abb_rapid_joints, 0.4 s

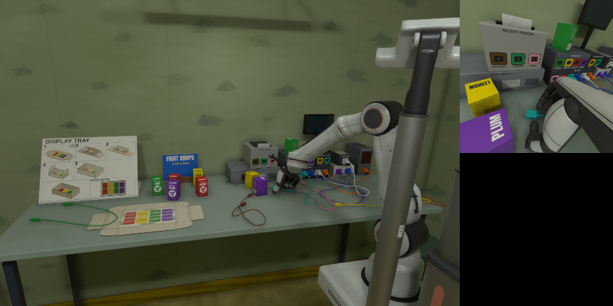R joints -18 12 117 -74 24 117, 685 154 820, 29 31 -91, 79 -61 5, 20, tips 23 36 155, 24 93 157, 9 61 105, -14 57 94, -30 56 84. Torso joints 344. Base. Camera -563 670 1391, 94 -21 -27, -21 -98 1
MoveAbsJ [-17.8,12.2,117.2,-74.5,24.1,116.6], vmax, fine, tool0;
g_MoveTo 19.9;
Set_thumb [23.3,36.3,154.5];
Set_index [24.2,93.3,156.6];
Set_middle [8.7,61.5,105.4];
Set_ring [-13.9,57.1,93.7];
Set_little [-30.1,55.5,84.4];
Set_torso [344.4];
Set_base [0.0,0.0,0.0];

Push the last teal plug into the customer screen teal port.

MoveAbsJ [-17.9,12.6,117.5,-77.1,24.1,119.0], vmax, fine, tool0;
g_MoveTo 11.1;
Set_thumb [24.3,42.4,154.5];
Set_index [25.1,88.2,156.7];
Set_middle [8.7,61.6,105.5];
Set_ring [-14.0,57.2,93.2];
Set_little [-30.6,56.2,83.8];
Set_base [0.2,0.0,0.0];
